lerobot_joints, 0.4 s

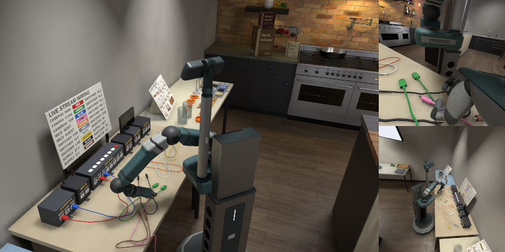R joints -95 60 71 97 -133, 56 442 898, 47 -28 -84, -51 -86 0, 14, tips 17 26 106, 17 68 108, 6 43 74. Torso joints 647. Base. Camera -1192 831 2043, 78 -40 -48, -44 -90 3
{"j1.pos": -95.1, "j2.pos": 60.0, "j3.pos": 70.8, "j4.pos": 97.0, "j5.pos": -132.8, "grip.pos": 15, "thumb_x.pos": 17.1, "thumb_y.pos": 26.3, "thumb_z.pos": 106.2, "index_x.pos": 17.1, "index_y.pos": 67.5, "index_z.pos": 108.0, "middle_x.pos": 6.1, "middle_y.pos": 43.3, "middle_z.pos": 74.4, "t1.pos": 647.2, "forward.pos": 0.0, "left.pos": 0.0, "turn_left.pos": 0.0}

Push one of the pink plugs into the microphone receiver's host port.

{"j1.pos": -91.5, "j2.pos": 61.7, "j3.pos": 74.7, "j4.pos": 90.7, "j5.pos": -134.1, "grip.pos": 15, "thumb_x.pos": 17.2, "thumb_y.pos": 26.2, "thumb_z.pos": 106.2, "index_x.pos": 17.2, "index_y.pos": 68.1, "index_z.pos": 107.6, "middle_x.pos": 6.0, "middle_y.pos": 43.4, "middle_z.pos": 74.2, "t1.pos": 647.3, "forward.pos": 0.0, "left.pos": 0.0, "turn_left.pos": 0.0}
